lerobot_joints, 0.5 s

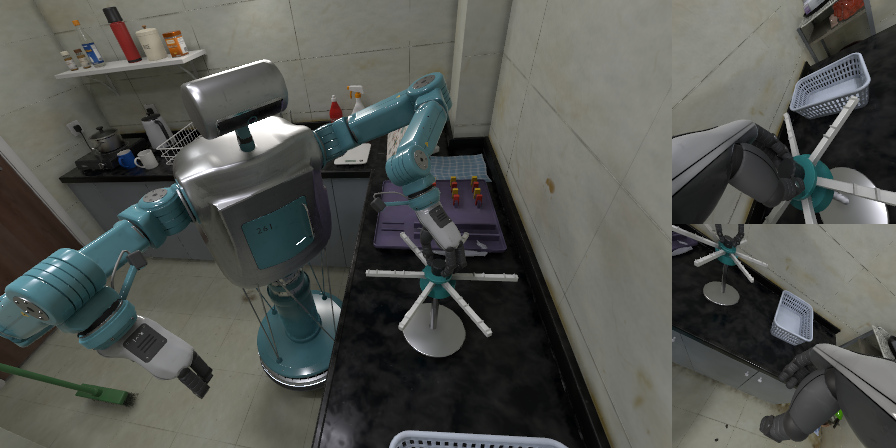R joints 101 61 -59 102 93 -97 13, 489 -309 312, -24 -9 -97, 84 47 -26, 52, tips 15 14 124, 21 80 125, 4 80 125. L joints 133 45 -116 113 73 -66 74, 558 197 251, 0 0 -100, -100 -3 0, 22, tips 20 -29 124, 23 -68 125, 5 -65 125. Torso joints 225. Base. Camera 856 -187 766, -69 36 -62, 56 82 -14
{"right_j1.pos": 100.7, "right_j2.pos": 61.4, "right_j3.pos": -59.3, "right_j4.pos": 101.8, "right_j5.pos": 93.3, "right_j6.pos": -97.4, "right_j7.pos": 12.7, "right_grip.pos": 54, "right_thumb_x.pos": 15.0, "right_thumb_y.pos": 13.5, "right_thumb_z.pos": 124.1, "right_index_x.pos": 21.1, "right_index_y.pos": 80.2, "right_index_z.pos": 125.3, "right_middle_x.pos": 4.1, "right_middle_y.pos": 80.4, "right_middle_z.pos": 124.9, "left_j1.pos": 133.3, "left_j2.pos": 45.0, "left_j3.pos": -116.1, "left_j4.pos": 112.9, "left_j5.pos": 73.2, "left_j6.pos": -65.7, "left_j7.pos": 74.0, "left_grip.pos": 23, "left_thumb_x.pos": 19.5, "left_thumb_y.pos": -28.8, "left_thumb_z.pos": 124.2, "left_index_x.pos": 22.8, "left_index_y.pos": -67.6, "left_index_z.pos": 125.5, "left_middle_x.pos": 5.5, "left_middle_y.pos": -64.5, "left_middle_z.pos": 124.9, "t1.pos": 225.2, "forward.pos": 0.0, "left.pos": 0.0, "turn_left.pos": 0.0}

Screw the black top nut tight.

{"right_j1.pos": 100.7, "right_j2.pos": 61.5, "right_j3.pos": -59.3, "right_j4.pos": 101.8, "right_j5.pos": 93.3, "right_j6.pos": -97.4, "right_j7.pos": 12.7, "right_grip.pos": 54, "right_thumb_x.pos": 14.8, "right_thumb_y.pos": 13.7, "right_thumb_z.pos": 124.0, "right_index_x.pos": 21.1, "right_index_y.pos": 79.9, "right_index_z.pos": 125.0, "right_middle_x.pos": 4.1, "right_middle_y.pos": 80.5, "right_middle_z.pos": 124.8, "left_j1.pos": 133.3, "left_j2.pos": 45.0, "left_j3.pos": -116.0, "left_j4.pos": 112.8, "left_j5.pos": 73.4, "left_j6.pos": -65.6, "left_j7.pos": 73.7, "left_grip.pos": 7, "left_thumb_x.pos": 9.1, "left_thumb_y.pos": -51.9, "left_thumb_z.pos": 115.2, "left_index_x.pos": 22.8, "left_index_y.pos": -54.6, "left_index_z.pos": 121.5, "left_middle_x.pos": 6.0, "left_middle_y.pos": -54.3, "left_middle_z.pos": 121.0, "t1.pos": 225.2, "forward.pos": 0.0, "left.pos": 0.0, "turn_left.pos": 0.0}
